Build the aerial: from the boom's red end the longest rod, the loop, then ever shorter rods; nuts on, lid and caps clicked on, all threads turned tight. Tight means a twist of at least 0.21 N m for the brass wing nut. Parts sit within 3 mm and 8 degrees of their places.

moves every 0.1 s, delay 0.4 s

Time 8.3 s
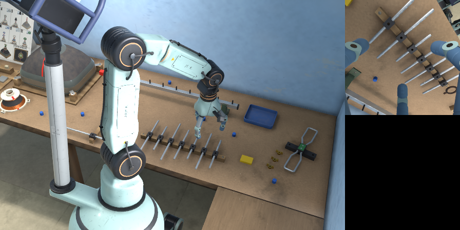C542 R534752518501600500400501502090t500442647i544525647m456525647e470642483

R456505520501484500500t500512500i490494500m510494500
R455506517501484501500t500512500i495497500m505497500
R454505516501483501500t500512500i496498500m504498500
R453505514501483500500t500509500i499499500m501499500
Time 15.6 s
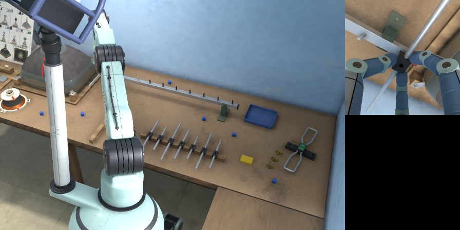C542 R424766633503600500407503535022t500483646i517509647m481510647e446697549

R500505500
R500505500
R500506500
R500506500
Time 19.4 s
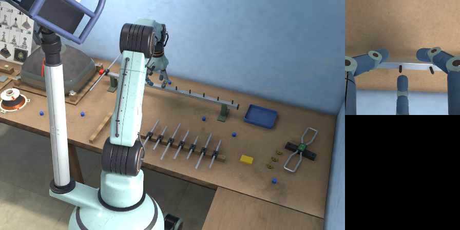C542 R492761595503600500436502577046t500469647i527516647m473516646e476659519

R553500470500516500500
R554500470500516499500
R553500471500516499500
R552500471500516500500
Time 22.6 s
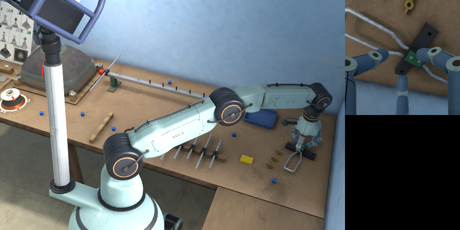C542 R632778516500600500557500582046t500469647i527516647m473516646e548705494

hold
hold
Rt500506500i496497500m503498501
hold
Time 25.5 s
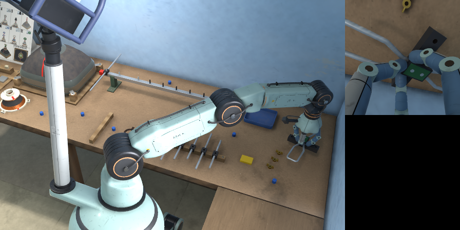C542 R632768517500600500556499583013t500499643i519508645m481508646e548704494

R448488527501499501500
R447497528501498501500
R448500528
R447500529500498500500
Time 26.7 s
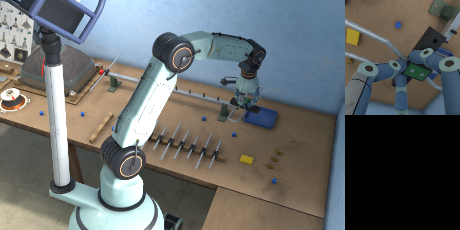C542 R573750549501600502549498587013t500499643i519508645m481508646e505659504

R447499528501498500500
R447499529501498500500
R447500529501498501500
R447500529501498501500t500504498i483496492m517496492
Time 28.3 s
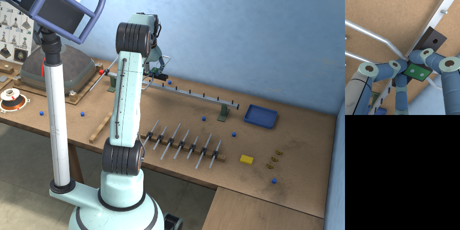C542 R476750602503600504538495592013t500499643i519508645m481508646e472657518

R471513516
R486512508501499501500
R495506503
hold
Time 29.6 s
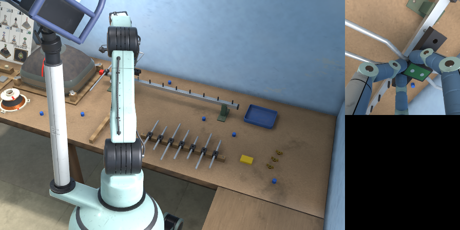C542 R450757616502600506536494593013t500499643i519508645m481509646e462667531

R500506500501499500500
R500506500
R500505500
R500505500
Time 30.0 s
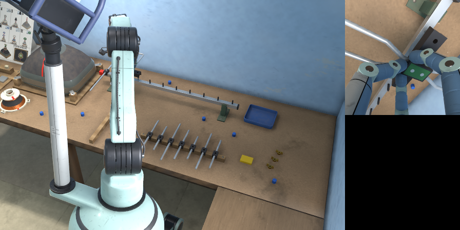C542 R450759616503600507536492593013t500499643i519509645m481509646e462667531

R500505500
R500505500
R500506500
R500506500
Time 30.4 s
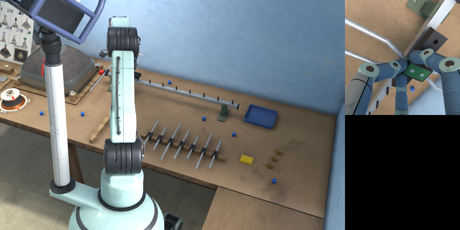C542 R450762616503600508535491593013t500499643i519509645m481509646e462668531

R500505500
R500505500
R500505500
R500505500
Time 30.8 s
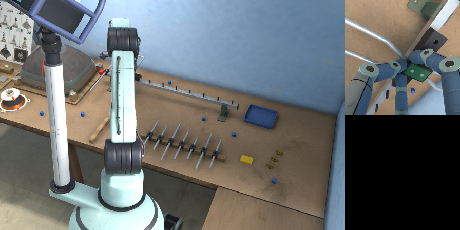C542 R450765616503600508535491593013t500499643i519509645m481509646e462668532

R500504500
Rt500502498i482496492m519496491
hold
R500500500
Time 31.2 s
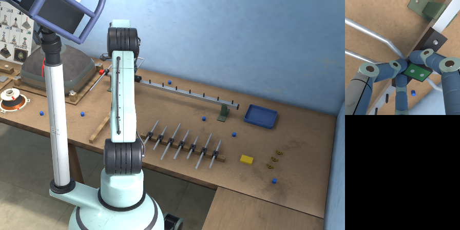C542 R450767616503600508535491593013t500499643i519509645m481509646e462669532

hold
Rt500501500i490498496m510498496
Rt500501500i499500500m501500500
Rt500498500i502501500m498501500
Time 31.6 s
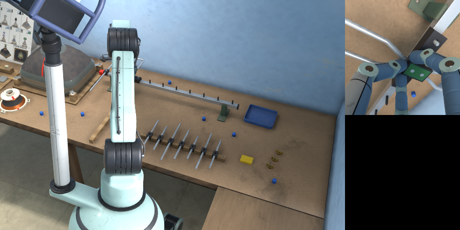C542 R450768616503600508535491593013t500499643i519509645m481509646e462669533

Rt500496500i503502500m497502500
Rt500484501i507505500m493505500
Rt500478502i510508500m491507500
Rt500481503i506505501m495505501
Rt500489502i500501500m501501500
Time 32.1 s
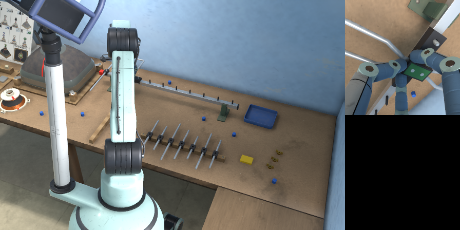C542 R450768616503600508535491593016t500498643i521510646m479509646e462669533

Ri495498500m505498500
R500499500t500498501
R500494500m503499500
R500485500
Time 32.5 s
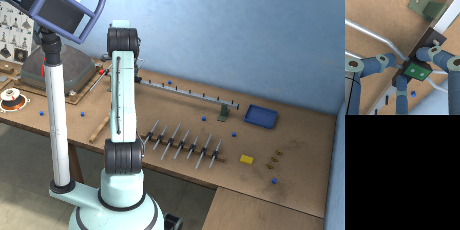C542 R450768616503600508535491593042t500478645i529516646m472515646e462669533

R504478493500503500500
R513478478500508500500
R523483464500513501500
R530490453500519502500
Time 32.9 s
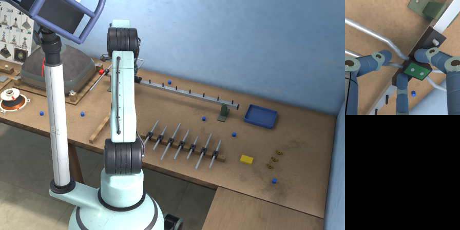C542 R450766616503600508535491593038t500473647i524514646m476513647e462668532

R533496449500523503500
R533499447500525503500
R533500447499527503500
R533500447498529503500
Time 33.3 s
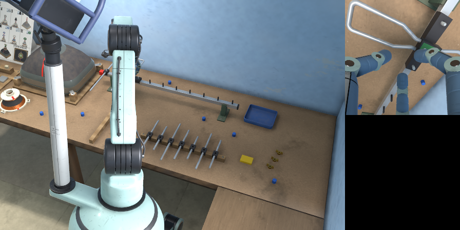C542 R455758608503600508545491589038t500473647i524514646m477513647e465661523

R534500447498530503500
R534500448498531503500
R534500448497531503500
R533501448497529504500
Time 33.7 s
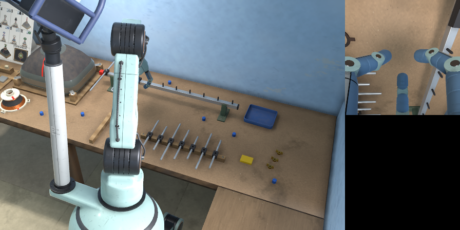C542 R472757581501600508579494561038t500473647i524514646m477513647e472648500

R533502448497528504500
R533505448497527503500
R531514452497525503500
R526529459497522502500
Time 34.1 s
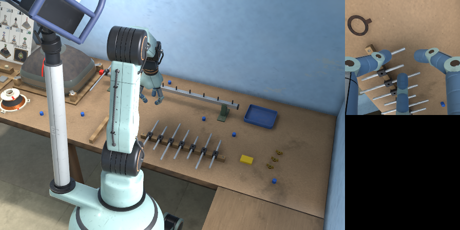C542 R487757558499600506598500519038t500473647i524514646m477513647e471643483

R518537471497517502500
R509535485498511501500
R503524495499506500500
R501512499
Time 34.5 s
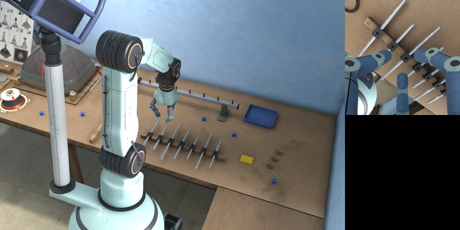C542 R500761536495600504598506480038t500473647i524514646m477513647e468642479

hold
hold
R500499500
R500505501
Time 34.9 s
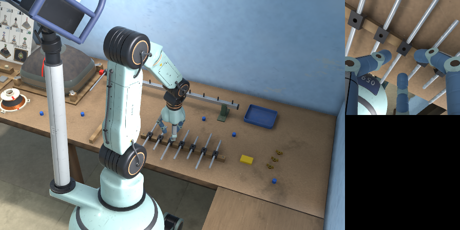C542 R503774530493600503593507465038t500473647i524514646m477513647e473643486

R500517503
R500524504500501500500
R499524503
R499518501
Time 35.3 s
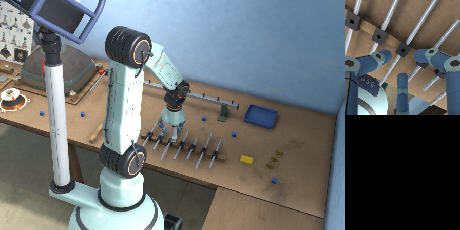C542 R503774530494600503593507465038t500473647i524514646m477513647e473643486

R499509500
R500502500500500500500
Rt500499500
hold
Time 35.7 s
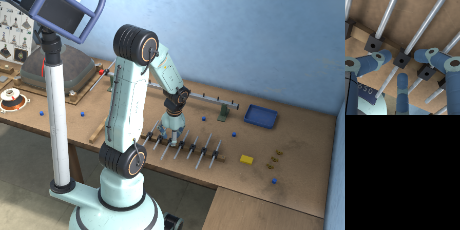C542 R503783531494600503593507464038t500473647i524514646m477513647e479646494

R500500500t500504500i497498500m504498500
R499499500
R498498500i497498500m504497500
Rt500505500i497498500m504497500
Rt500505500i497498500m504497500
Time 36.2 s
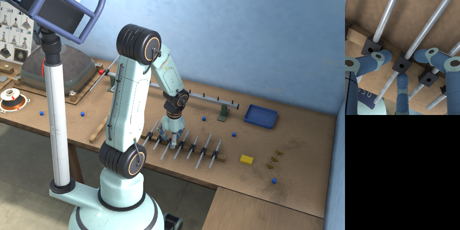C542 R503785531493600503593507464038t500474646i524514646m477513647e480647495

Ri497498500m505498500
Rt500505500i500501500m501500499
Rt500501499i498500499m503499498
R501496500t500504498i493497497m508496496
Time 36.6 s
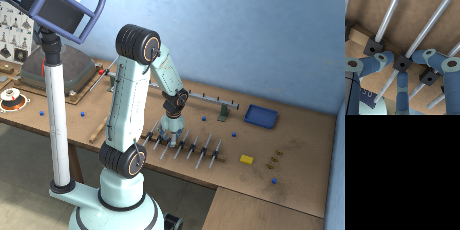C542 R503785531494600503593507464028t500479646i520511646m481510647e479647495

R502487500t500506496i489494495m512493494
R503474501t500508496i489493495m512493494
R501461505t500507497
R498455515t500506498i490495496m511495496
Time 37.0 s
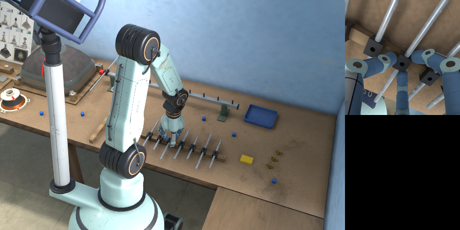C542 R503784531494600503593507464025t500482647i520511646m482510647e479646494

R492456530t500507497i489495495m512494495
R487465544
R483481553
R482493558
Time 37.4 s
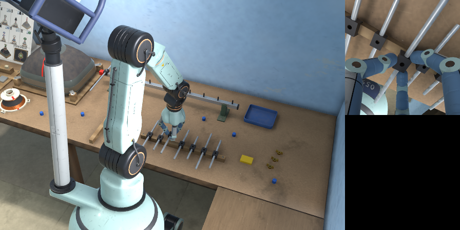C542 R504774532494600503593507464023t500483646i519510646m483509646e473643487

R481498559500500501500
R480500561
R480501560
R480501560
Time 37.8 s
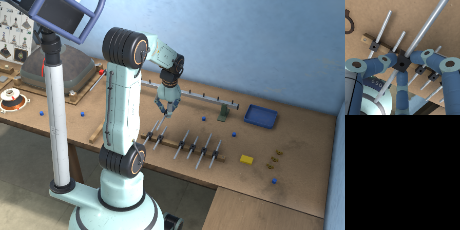C542 R498759553494600502593506464023t500483646i519510646m483509646e474644489

R480501560
R481503559
R481505559
R483509551
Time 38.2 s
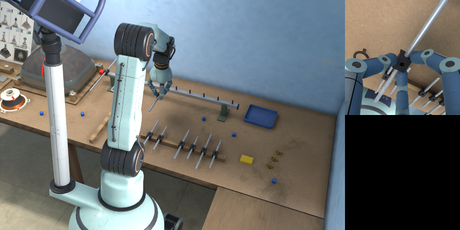C542 R490758576494600502593506464023t500483646i519510646m483509646e476649503

R488515536
R494514520
R498507508i488496495
R500502501t500504498i492498497m508496496
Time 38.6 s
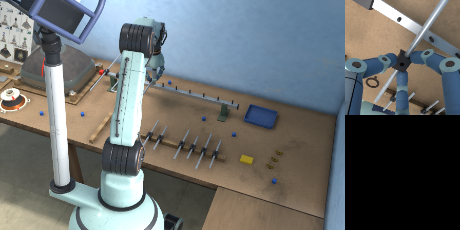C542 R480760605494600502593506464022t500483646i519510646m483509646e475664526

hold
hold
R501501500
R503501499500500498500
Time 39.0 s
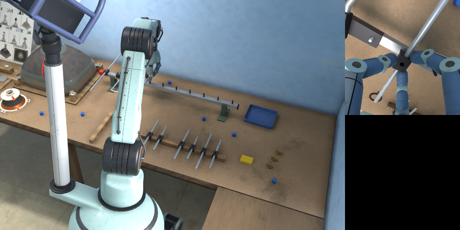C542 R478764613494600502593507464023t500483646i519510646m483509646e475668531

R503503499500500497500
R501504500
R500505500
R500506500
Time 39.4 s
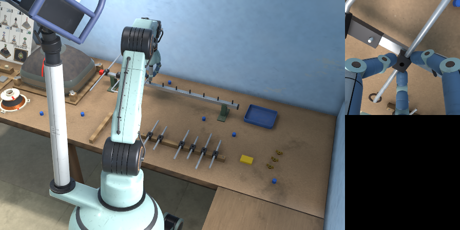C542 R479764612495600502593506464023t500483646i519511646m483509646e475668530

R500506500
R501505500
R501506500i492496497m510497496
R500506500
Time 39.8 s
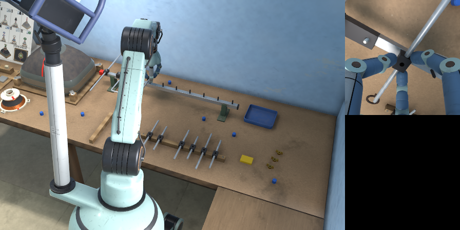C542 R479766612496600503593504464023t500483646i519511646m483509646e475668531

R500506500t500506498i491495496m512496495
R500506500
R501506500
Rt500504499i492497497m509496497
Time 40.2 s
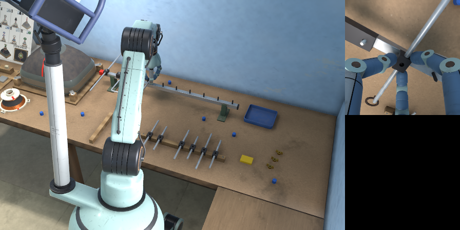C542 R479769612496600503593504464023t500483646i519511646m483509646e475669531

hold
R500500501t500505498i491497497m510496496
Rt500506497m511496495
Rt500505498i493497497m508497496
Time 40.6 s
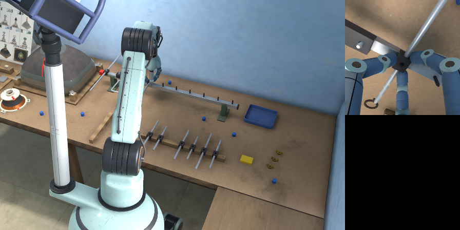C542 R479771612496600502593504464023t500482646i519510646m483509646e475670532

Rt500501500i498499499m502499499
Rt500498500i501500500m499500500
Rt500496500i503502500m497501500
Rt500493500i505503500m495503500
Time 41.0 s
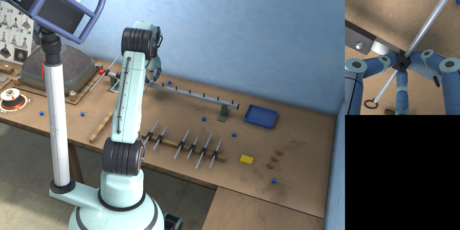C542 R479771612496600502593504464023t500483646i519510646m483509647e475670532

Rt500492500i506504500m494504499
Ri502502501m496503500
Rm499502500
R500499500
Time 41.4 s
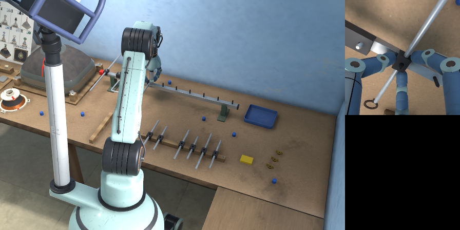C542 R479771612496600503593504464028t500480646i521511646m480510647e475670532

hold
R500497500
R500489500
R502480496
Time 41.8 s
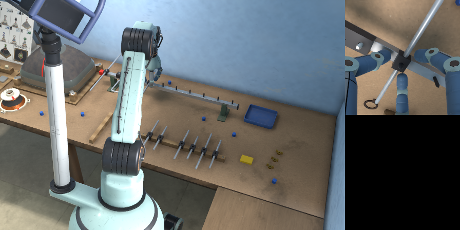C542 R479771612496600503593504464039t500473646i524514647m476513647e475670532

R509478484
R518481471
R525487460
R530494453
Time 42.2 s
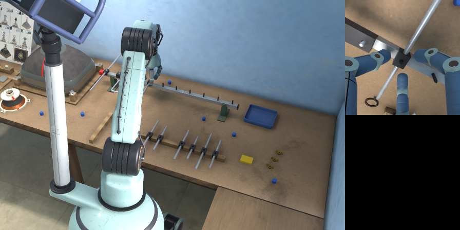C542 R479767612496600503593504464038t500473646i523514647m477514647e475669531

R531498450499500501500
R532500449
R531500449
R531500450
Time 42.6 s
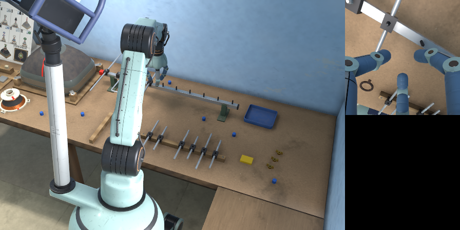C542 R488760598496600503593505464038t500472646i523514647m477514647e477660521

R532500449
R532500450
R531500450
R531501450499500500500
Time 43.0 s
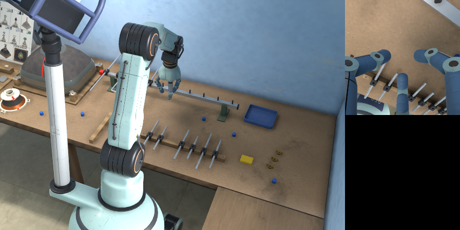C542 R503760572495600503593506464038t500472646i523514647m477514647e479650503

R532501450
R532501450
R532502449499500500500
R531507451
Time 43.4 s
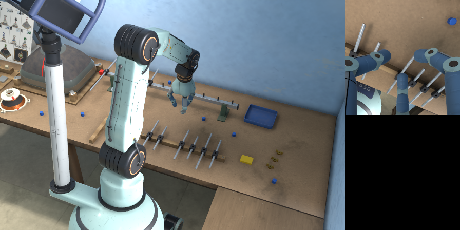C542 R516760553495600503593506464038t500472646i523514647m477514647e478646494

R528519456
R523528464499500500500
R514530478
R506525491
